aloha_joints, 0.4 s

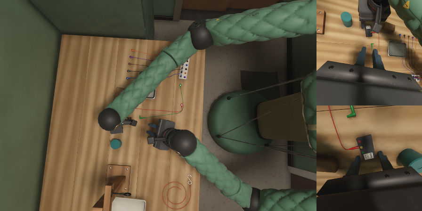R joints 50 14 -57 71 -133 93 -139, 879 -19 14, 0 0 -100, -5 100 0, 52. L joints 20 15 -32 118 -164 88 27, 726 24 149, 56 -26 -79, -28 -95 11, 20. Torso joints 800. Camera 692 31 1014, 0 -12 -99, -100 5 0
[0.347, 0.269, -0.564, 2.059, -2.861, 1.528, 0.464, 0.18, 0.872, 0.248, -0.996, 1.240, -2.327, 1.631, -2.432, 0.47, 0.800]

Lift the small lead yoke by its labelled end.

[0.348, 0.269, -0.564, 2.059, -2.861, 1.528, 0.464, 0.18, 0.871, 0.248, -0.997, 1.237, -2.327, 1.628, -2.432, 0.11, 0.800]
